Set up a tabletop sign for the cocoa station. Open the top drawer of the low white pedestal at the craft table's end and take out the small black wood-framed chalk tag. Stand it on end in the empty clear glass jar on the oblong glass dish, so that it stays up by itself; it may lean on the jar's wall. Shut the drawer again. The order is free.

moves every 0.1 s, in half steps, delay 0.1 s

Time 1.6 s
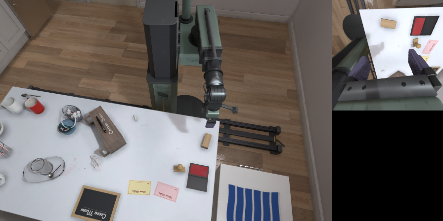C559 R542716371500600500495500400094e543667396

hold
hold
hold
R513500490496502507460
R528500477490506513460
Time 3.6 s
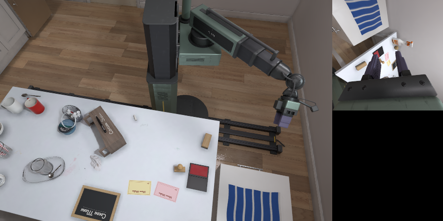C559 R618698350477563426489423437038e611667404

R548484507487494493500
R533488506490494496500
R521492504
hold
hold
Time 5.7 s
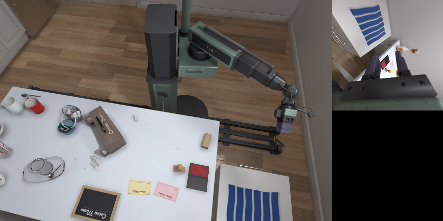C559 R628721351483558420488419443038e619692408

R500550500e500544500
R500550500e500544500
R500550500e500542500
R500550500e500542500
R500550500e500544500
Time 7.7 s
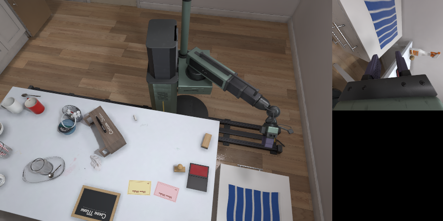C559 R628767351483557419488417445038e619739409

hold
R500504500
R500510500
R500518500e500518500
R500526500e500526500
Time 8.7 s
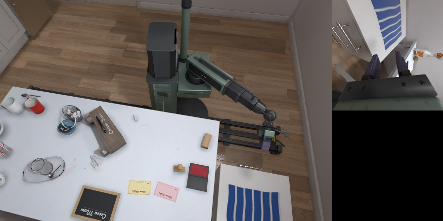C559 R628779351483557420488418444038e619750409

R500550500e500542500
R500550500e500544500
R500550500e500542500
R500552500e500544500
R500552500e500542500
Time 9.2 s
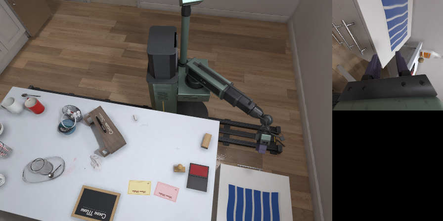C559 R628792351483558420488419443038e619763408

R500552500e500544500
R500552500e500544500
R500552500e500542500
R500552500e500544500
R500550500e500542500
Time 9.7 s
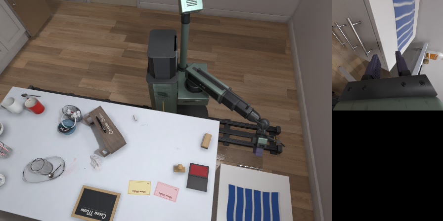C559 R628805351483558421488419443038e619775408

R500550500e500544500
R500550500e500544500
R500550500e500542500
R500550500e500542500
R500552500e500544500
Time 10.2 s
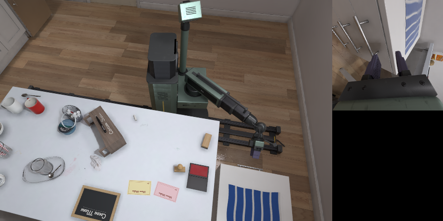C559 R628817351483558420488419443038e619787408

R500552500e500542500
R500550500e500544500
R500550500e500544500
R501550501e500542500
R500548500e500542500
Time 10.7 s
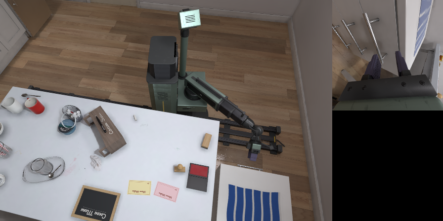C559 R628830351483558420488419443038e619800408

R500544500e499544501
R500536500e500542503
R500526500e500530503
R500516500e499516501
hold
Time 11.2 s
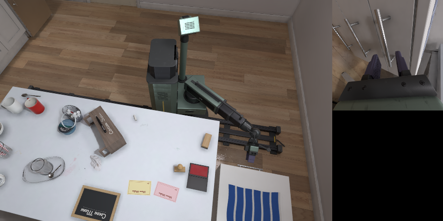C559 R628839351483556419488417445038e619811409

hold
hold
hold
R497506489503500500500
R495512476507500498500
R494518466511500497500
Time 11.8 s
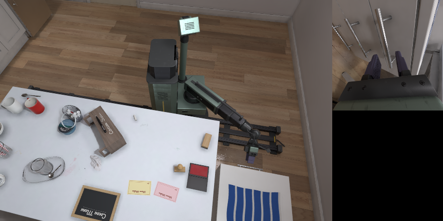C559 R628840350483558420488419443038e619812408

R494524466517500497500
R495524473517500497500
R494522480515500495500
R495516487513500495500
R497512492508500500500
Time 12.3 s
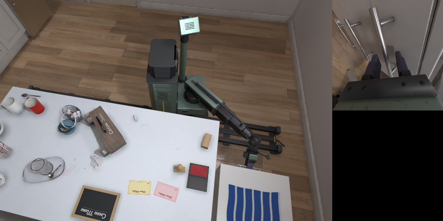C559 R626846342486570430485428432038e618812397

hold
R501502499501500499500
hold
R500500500500500500462
hold
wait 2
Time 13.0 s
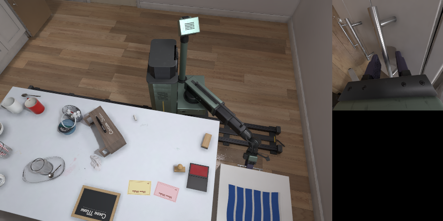C559 R626847342486572432485430430038e617812394

hold
hold
hold
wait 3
R501498501
R502498507
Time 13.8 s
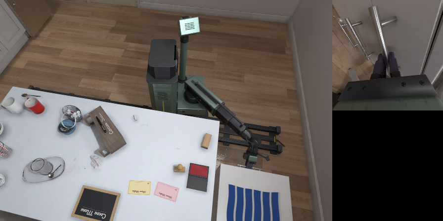C559 R626847342486572432485430430012e617812395

R503498514
R505498518
R505498524
R505498530
R506498534
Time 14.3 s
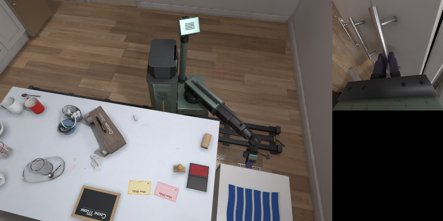C559 R627847345486572432485430430012e618812397

R508498535
R508498538
R509498539
R509498542
R511498546
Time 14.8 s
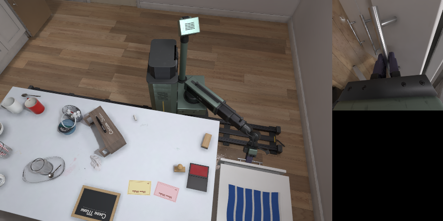C559 R629847354485571432485430430012e619812405

R511498552
R511498555
R513498556
R513498559
R514498563
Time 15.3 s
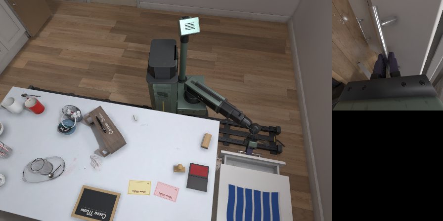C559 R631847368485571432485430430012e620812417

R514498569
R514498572
R516498573
R517498575
R516498576
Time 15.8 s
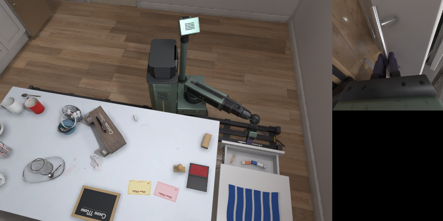C559 R635847386485571432485430430012e622812432

R516498576
R516498576
R516498576
R516498576
R516498576
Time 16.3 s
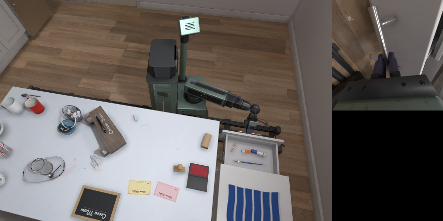C559 R640847407484571432485430430012e624812449

R516498576
R517498575
R517498575
R517498575
R516498573
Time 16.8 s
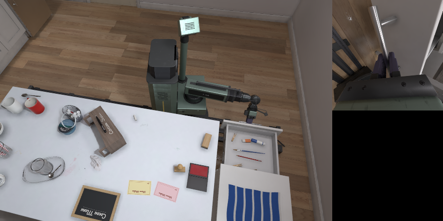C559 R644847427484571432485430430012e627812465

R516498570
R514498566
R514498558
R511498549
R508498538
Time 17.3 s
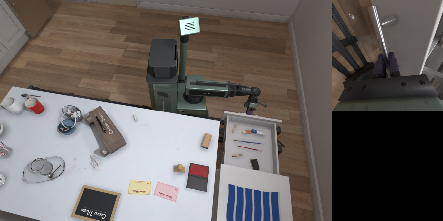C559 R648847445484571432485430430012e630812479

R506498528
R503498517
hold
R502498504
hold
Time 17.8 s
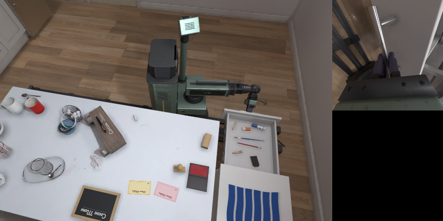C559 R649847449484571432485430430012e631812484

hold
hold
R500500500500500500500
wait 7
R500500500500500500528
hold
hold
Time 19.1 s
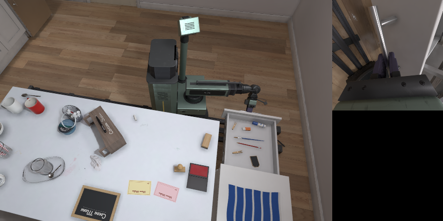C559 R648847449484572432485430430012e631812484

hold
hold
hold
R500500500
R502494507494500500500
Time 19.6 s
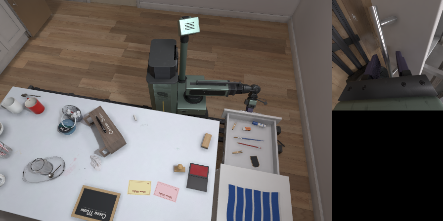C559 R649847449484572432485430430040e631812484

R503486517489498500500
R503482523484498502500
R503480523483500503500
R505482518486500503500
R505486513490500502500
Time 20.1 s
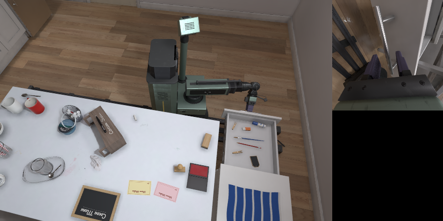C559 R649843454484564425487423438040e632812490

R502492507
R500498503499500501500
hold
hold
R500496500
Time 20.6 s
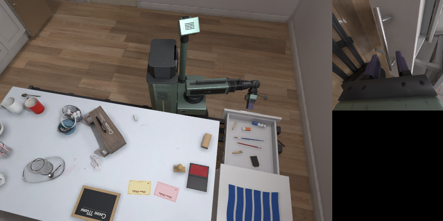C559 R650841456483560422488420441040e633812493

R500486500e500486500
R500472500e500472500
R500456500e500462503
R500446500e500456503
R500442500e500456503
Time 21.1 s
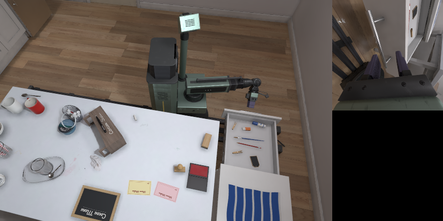C559 R650834456483559421488420442040e633806493

R500446500e500456503
R500448500e500458500
R500454500504500498500e499456499
R500464500e498458496
hold
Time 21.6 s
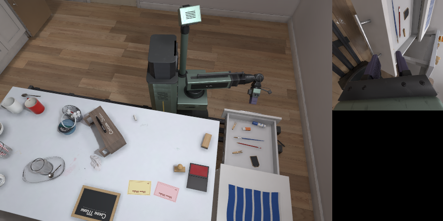C559 R650821456483559421488419442040e633794493

R500496500
hold
hold
hold
R507496484499500499526
R515494467496502496500
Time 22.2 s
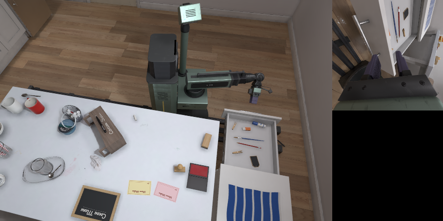C559 R650820456483560422488420441040e633791493

R522492449493504493500
R527490432490506493500
R529486412487506493500
R529484398486506492500
R526482392486506492500
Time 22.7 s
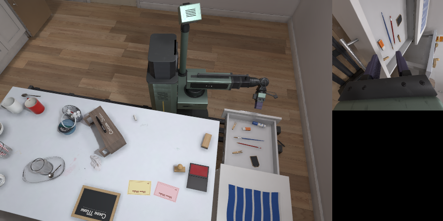C559 R656818439483555418481417448040e639791481

R522482391486504492500
R512486389489508492500
R503494390493512490500
R495510393503516486500
R486526396514522483500
